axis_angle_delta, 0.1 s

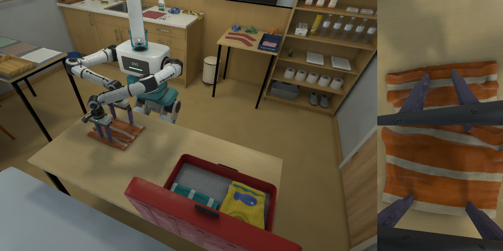R 369 2 42, 2 1 -100, -1 -100 -1, 126. L 541 2 40, 3 0 -100, 0 -100 0, 52. Base. Camera 1143 788 968, -68 -27 -69, -40 92 3

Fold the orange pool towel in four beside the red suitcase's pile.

right position: 0.3 0.0 -1.2
left position: 0.0 0.0 -1.1; rotation: 0.45 -0.76 -0.46 0.1
